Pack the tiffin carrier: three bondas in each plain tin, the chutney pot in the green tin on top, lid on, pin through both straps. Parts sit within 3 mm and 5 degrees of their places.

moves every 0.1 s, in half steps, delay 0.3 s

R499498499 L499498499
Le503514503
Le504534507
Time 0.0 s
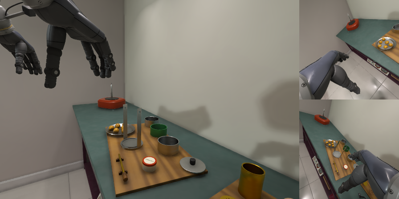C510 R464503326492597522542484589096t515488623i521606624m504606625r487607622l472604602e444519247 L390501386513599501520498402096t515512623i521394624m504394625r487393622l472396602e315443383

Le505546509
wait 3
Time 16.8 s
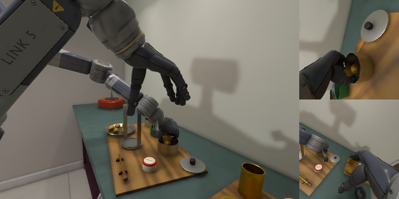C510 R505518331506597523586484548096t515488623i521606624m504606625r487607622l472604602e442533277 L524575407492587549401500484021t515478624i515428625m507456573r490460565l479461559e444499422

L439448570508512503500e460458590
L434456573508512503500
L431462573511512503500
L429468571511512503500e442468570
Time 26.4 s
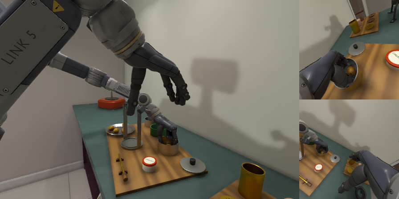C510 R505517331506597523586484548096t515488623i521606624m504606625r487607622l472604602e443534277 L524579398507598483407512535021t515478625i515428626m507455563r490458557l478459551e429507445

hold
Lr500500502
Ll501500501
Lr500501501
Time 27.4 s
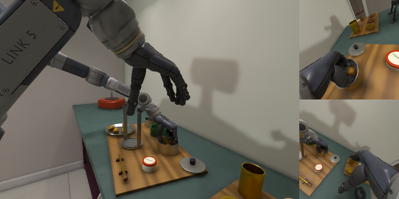C510 R505517331506597523586484548096t515488623i521606624m504606625r487607622l472604602e443533277 L524577398507598483407512535021t515478625i515428626m507456571r490460563l478460556e429505446

L448460565522492488500m500500502e461432556
L441476575523492490500l500500501e449452554
L438484574523492493500e443476548
L435490574526490493500e435498545
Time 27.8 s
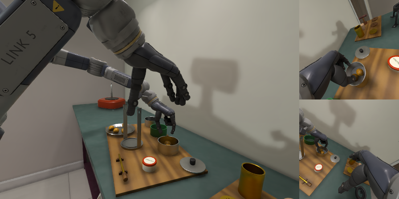C510 R505518331506597523586484548096t515488623i521606624m504606625r487607622l472604602e442533277 L521562404512599490407514534022t515479624i515428626m506456573r490460565l478461559e426492456

L435492574529490493500e437504538
L436496573530490495500
L434500573529488496500
L431506570530488497500
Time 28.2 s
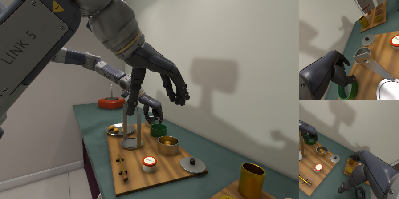C510 R505518331506597523586484548096t515488623i521606624m504606625r487607622l472604602e442533277 L508559421519598510406515530022t515479624i515428626m506456574r490460566l478461559e413486467

L431510567533490498500e442516517
L430516563533490498500e447514513
L427522562531490499500
L427526560531492502500
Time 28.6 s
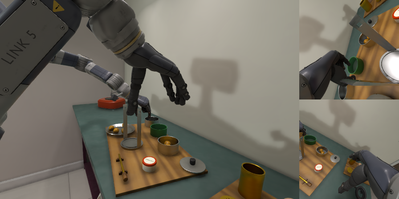C510 R505517331506597523586484548096t515488623i521606624m504606625r487607622l472604602e443533277 L493558438521592532404513525022t515479624i515428626m506456574r490460566l478461559e398489474

L429530558530494503500
L432532553525498501500
L439530546520500501500e449510500
L454522533513502502500e466498501
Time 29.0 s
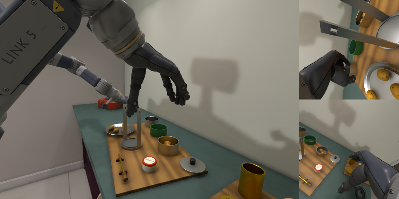C510 R505517331506597523586484548096t515488623i521606624m504606625r487607622l472604602e443533277 L478563453518582555402508521022t515479624i515428626m506456574r490460566l478461559e385493476

L472514523507502502500
L488506511
L496502501
hold
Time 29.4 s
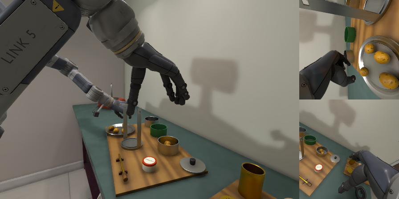C510 R505517331506597523586484548096t515488623i521606624m504606625r487607622l472604602e443533277 L465569464518573566402504521022t515479624i515428626m506456574r490460566l478461559e373495476

hold
L499516499t500503500i500496500
L499534499
L499540499t500503500
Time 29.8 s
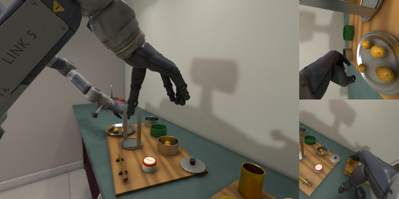C510 R505517331506597523586484548096t515488623i521606624m504606625r487607622l472604602e443533277 L464570465517572567402504522022t515479624i515428626m506456574r490460566l478461559e372496476

L499536499
L499530499
L499522499
L499510499
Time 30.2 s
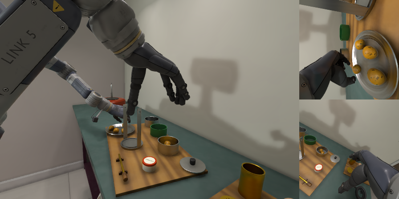C510 R505517331506597523586484548096t515488623i521606624m504606625r487607622l472604602e443533277 L464577465517572567402504521027t515482624i515424626m506456574r490460566l478461559e372500475

hold
hold
L497498500t500495500i500505500
Lt500487500i500513500
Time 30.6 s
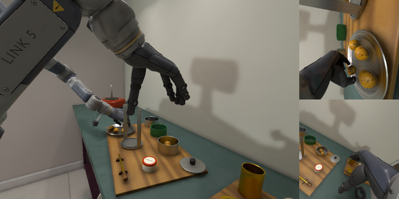C510 R505517331506597523586484548096t515488623i521606624m504606625r487607622l472604602e443533277 L464581465517572567402504522027t515482624i515424626m506456574r490460566l478461559e372504473

Lt500494500i500507500
Lt500494499i500506499m500500499r500500499l501500499
Lt501492498i501508498m500500497r500500497l501500497
Lt501491498
Lt501490498i501509498m500500497r500500497l501500497
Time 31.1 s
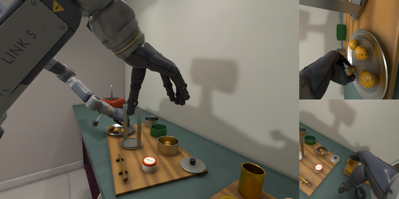C510 R505517331506597523586484548096t515488623i521606624m504606625r487607622l472604602e443533277 L464581465517572567402504522017t515476625i515431626m506456574r490460566l478461559e371504473

Lm500500497r500500497
Lt500491498m500500497l501500498
Lm500500497r500500497l500500498
hold
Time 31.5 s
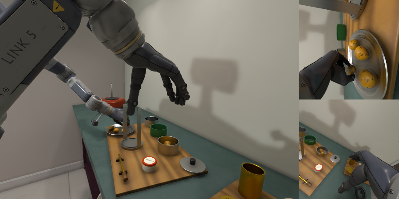C510 R505517331506597523586484548096t515488623i521606624m504606625r487607622l472604602e443533277 L464581465517572567402504522015t515474624i515432626m506456571r490460562l479460556e371504473

L499494499501500501500m500500497r500499497l500500498
L501472499e514474509
L507448496501502504500m500500497r500499498l500499498
L528436486499512511500
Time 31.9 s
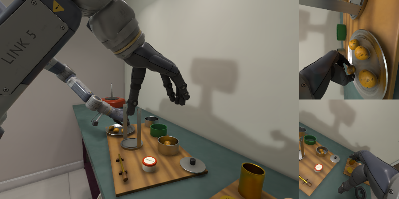C510 R505517331506597523586484548096t515488623i521606624m504606625r487607622l472604602e443533277 L464581465517572567402503522014t515473624i515432626m506456567r490460559l479460554e371504473

L553434472496522517500m500499498r500499499l500499499
L569440457495526515500e592402507
L574448447495528512500
L571454442494528508500m500500499r499499499l500499499
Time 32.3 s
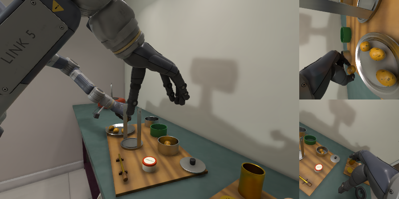C510 R504517331506597523586484548096t515488623i521606624m504606625r487607622l472604602e442533277 L468570463517573566404498528014t515473624i515432626m506456564r490459557l478459552e377494476

L567460434494526505500
L565464431494526503500
L562468428493528501500e567454467
L561472427492528500500
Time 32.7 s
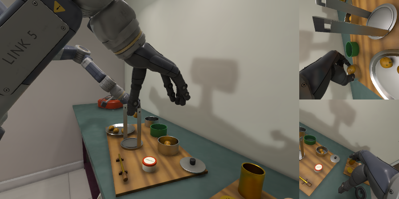C510 R505518331506597523586484548096t515488623i521606624m504606625r487607622l472604602e442533277 L485559451524577559412491547015t515473624i515432626m506455563r490458556l478459551e395476476

L560476423492528500500
L558482421490528498500
L558488421490530498500
L558500424487530498500
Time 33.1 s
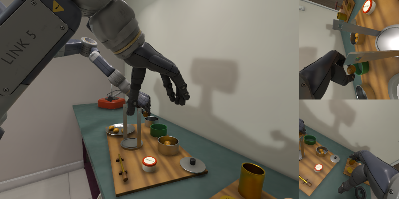C510 R505517331506597523586484548096t515488623i521606624m504606625r487607622l472604602e443534277 L499553435534581549424493565015t515473624i515432626m506455562r489458556l478458550e410466469

L558510424486532496500
L558526432486532496500
L557538441486530496500e573512411
L554548455486528499500e556556439
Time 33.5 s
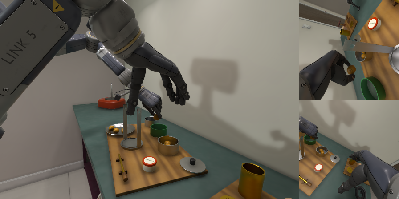C510 R505517331506597523586484548096t515488623i521606624m504606625r487607622l472604602e443533277 L513552417544584533441500580015t515473624i515432626m506455562r489458556l478458550e424460457

L543558467489526502500e536582465
L526552484491520502500e521576479
L514534495494512500500e512556487
L506514500
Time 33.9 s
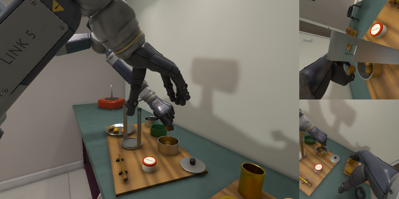C510 R505518330506597523586484548096t515488623i521606624m504606625r487607622l472604602e442533277 L526561404550585514460509591015t515473624i515432626m506455562r489458556l478458550e438463440

hold
hold
hold
L499500501
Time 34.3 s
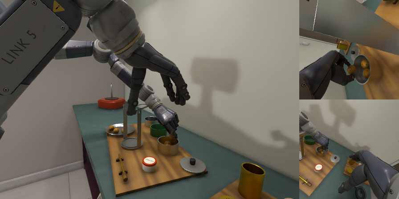C510 R505517331506597523586484548096t515488623i521606624m504606625r487607622l472604602e442533277 L530568402551586507467512594015t515473624i515432626m506455562r489458556l478458550e441474437

hold
L497510500
Re503500500 L497528500e501536499
L497540500e497552503
L499540501e496552501
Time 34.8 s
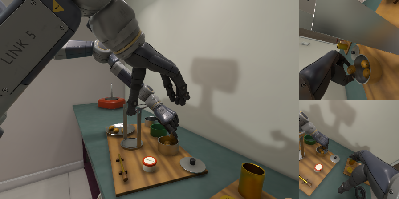C510 R505518331506597523586484548096t515488623i521606624m504606625r487607622l472604602e442533277 L530568402551586507467512594015t515473624i515432626m506455562r489458556l478458550e441475437

L499534501e497544497
L496526498e499534496
L496516498e502522493
L497506500e502516496
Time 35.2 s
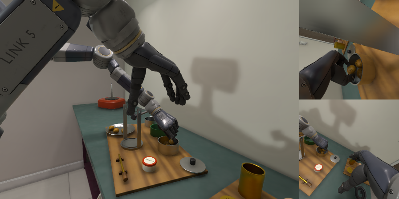C510 R505517331506597523586484548096t515488623i521606624m504606625r487607622l472604602e442533277 L530576403551586507467512594015t515473624i515432626m506455562r489458556l478458550e441483438

hold
hold
hold
Lt500496499i501505499
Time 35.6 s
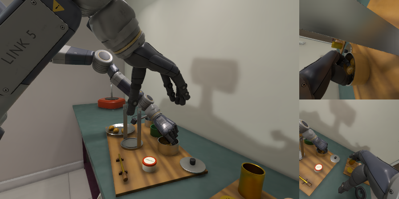C510 R505517331506597523586484548096t515488623i521606624m504606625r487607622l472604602e443533277 L530580402551586507467512594015t515473624i515432626m506455562r489458556l478458550e440488438

Lt500501500i500501500
Lt500501500i500498500
Lt500502500i500497500
Lt500503500i500496500
hold
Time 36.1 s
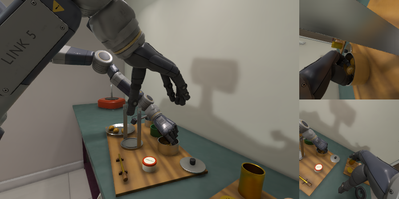C510 R505518331506597523586484548096t515488623i521606624m504606625r487607622l472604602e442533277 L530580402551586507467512594016t515474624i515431626m506455562r489458556l478458550e440488438

Lm500500501
hold
hold
Li500498500
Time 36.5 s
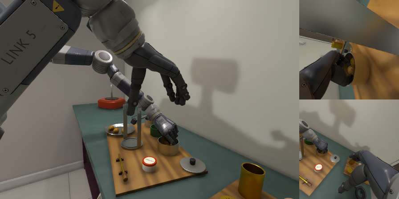C510 R505517331506597523586484548096t515488623i521606624m504606625r487607622l472604602e442533277 L530580402551586507467512594021t515477624i515428626m506455563r489458556l478458550e440488438

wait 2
L497470500
L499438501i500497500e495460521
L497412505501500501500e487442530
L495400512506500500500i500500499m500501502r500501502l501501502e486426526
L489402536510498499500i500502500m500501505r500501503l500501503e479418527
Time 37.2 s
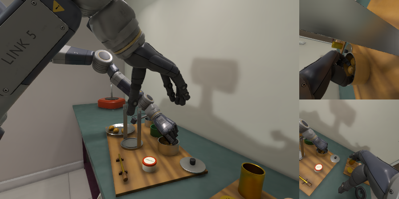C510 R505518331506597523586484548096t515488623i521606624m504606625r487607622l472604602e442533277 L530578402551586507467512594021t515478624i515427626m506455563r489458556l478458550e440486439

L480418558513498496500t500501500m500500506r500502507l501502506
L462440574513498496500m500500506l500501504
L446460583512498495500i500501500m500500505
L432480583509498495500m500501504r500500502l500500502
